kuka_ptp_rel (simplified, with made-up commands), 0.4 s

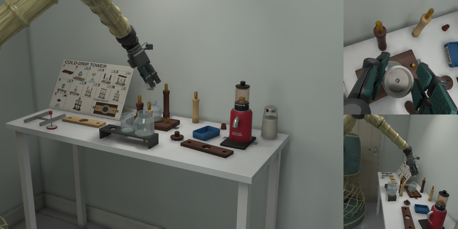R joints 131 12 39 92 105 45 71, 895 -27 205, 48 -5 -88, -7 -100 1, 47. Torso joints 509. Camera 123 -1739 631, 43 85 -30, 89 -45 0

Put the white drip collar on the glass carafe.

PTP_REL {A1 -2.62, A2 0.03, A3 -0.71, A4 -0.66, A5 -1.50, A6 -3.82, A7 -3.05}
GRIP(44.6)
